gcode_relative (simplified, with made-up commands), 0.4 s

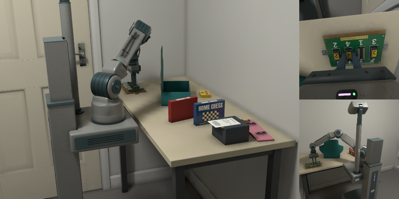R 332 551 41, 1 0 -100, 1 100 0, 19. Base. Camera -222 -1582 635, 28 91 -30, 95 -30 -3

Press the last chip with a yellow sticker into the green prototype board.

G91 G1 X0.0 Y-0.8 Z4.1 A0.0 B-0.1 C-0.5 S30.0
